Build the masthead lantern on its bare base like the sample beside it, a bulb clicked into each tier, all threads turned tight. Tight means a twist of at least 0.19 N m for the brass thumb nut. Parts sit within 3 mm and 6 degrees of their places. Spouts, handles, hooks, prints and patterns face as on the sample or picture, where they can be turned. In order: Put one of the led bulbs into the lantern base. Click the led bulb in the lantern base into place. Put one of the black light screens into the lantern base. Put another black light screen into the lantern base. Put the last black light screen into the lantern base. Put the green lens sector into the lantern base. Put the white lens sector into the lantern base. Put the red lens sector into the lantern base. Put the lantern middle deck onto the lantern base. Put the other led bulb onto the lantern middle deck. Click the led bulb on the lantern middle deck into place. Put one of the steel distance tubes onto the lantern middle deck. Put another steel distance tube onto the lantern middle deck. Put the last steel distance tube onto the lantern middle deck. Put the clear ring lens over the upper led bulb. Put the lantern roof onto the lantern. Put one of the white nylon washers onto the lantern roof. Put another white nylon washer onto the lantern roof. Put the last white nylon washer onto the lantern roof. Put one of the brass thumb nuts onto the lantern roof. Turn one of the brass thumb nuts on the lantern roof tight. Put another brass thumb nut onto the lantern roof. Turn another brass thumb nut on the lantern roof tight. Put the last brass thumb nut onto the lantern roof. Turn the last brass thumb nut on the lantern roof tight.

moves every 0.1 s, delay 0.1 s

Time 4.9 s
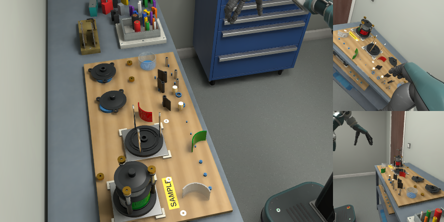C547 R570675530500600500408500460096t515488623i521606624m504606625r487607622l472604602e639683577

hold
B505497498
B514491494
B524484490
B533477487
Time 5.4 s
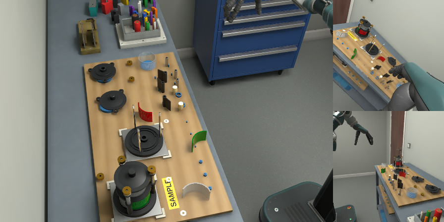C547 R566675533500600500408499462096t515488623i521606624m504606625r487607622l472604602e634683579

B541472484
B547468481
B551465479
B554463478
B555462477
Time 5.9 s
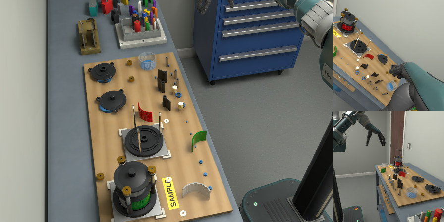C547 R540675547500600500405500469096t515488623i521606624m504606625r487607622l472604602e613683588

B554463477
B550465479
B546468481
B540472483
B533478486
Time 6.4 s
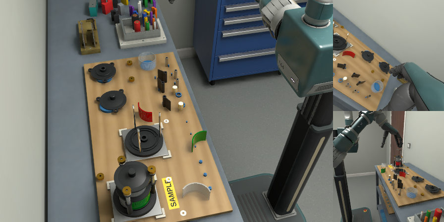C547 R515675565500600500403500476096t515488623i521606624m504606625r487607622l472604602e591683600

B524484490
B515490494
hold
hold
hold
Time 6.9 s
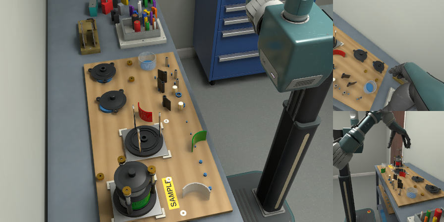C547 R509675570500600499402500478096t515488623i521606624m504606625r487607622l472604602e585683604

hold
hold
hold
hold
hold
